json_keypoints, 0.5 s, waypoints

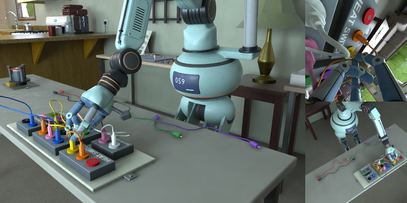R 668 124 783, 72 0 -69, 69 -1 72, 14, tips 0 28 102, 8 2 144, -9 2 144. Base. Camera 977 729 1068, -67 -68 -28, -71 70 -1
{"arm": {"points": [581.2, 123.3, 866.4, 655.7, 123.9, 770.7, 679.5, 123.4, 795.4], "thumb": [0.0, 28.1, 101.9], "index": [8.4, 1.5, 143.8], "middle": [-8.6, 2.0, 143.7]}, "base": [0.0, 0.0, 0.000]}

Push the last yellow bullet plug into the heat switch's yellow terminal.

{"arm": {"points": [581.8, 122.7, 867.3, 652.0, 123.3, 767.1, 684.7, 122.6, 801.3], "thumb": [0.0, 27.8, 101.5], "index": [17.3, 7.0, 142.7], "middle": [-17.9, 7.7, 142.5]}, "base": [-0.3, -0.1, 0.000]}
